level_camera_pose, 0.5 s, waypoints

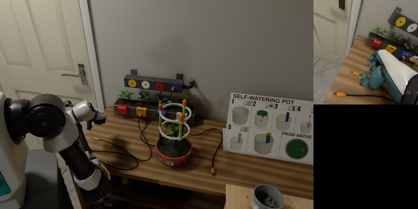R -325 704 895, -23 96 13, 36 -4 93, 11, tips 18 28 107, 18 66 108, 7 43 74, -10 40 66, -21 39 60. Base. Camera 823, 0 54 84, 100 0 0
R419676474477596513536496593011t500500500i500500500m500500500r500500500l500500500 B500500500

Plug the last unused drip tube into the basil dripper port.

R407698459466594499497500600011t500499499r500500499
